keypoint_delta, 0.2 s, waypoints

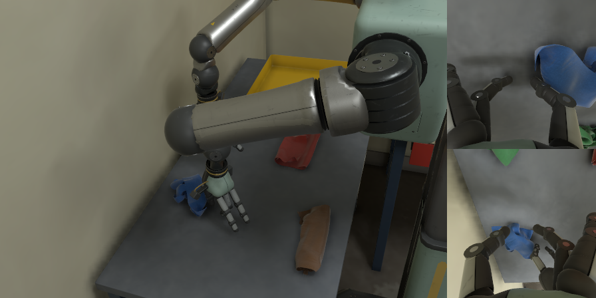R -99 865 1164, -1 100 0, 94 1 -35, 40, tips 0 -30 145, 23 102 129, 0 28 147, -23 102 129. L -89 972 988, -7 99 7, -66 -10 74, 30, tips 0 24 144, 23 -103 129, 0 -23 147, -23 -101 130. Base. Camera 998, -4 61 79, 100 7 0

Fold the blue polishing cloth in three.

R500500501504500496495500499t500500500i500500500m500500500r500500500 L482502488503500497497500503t500500500i500500501m500500500r500498499 B500499500
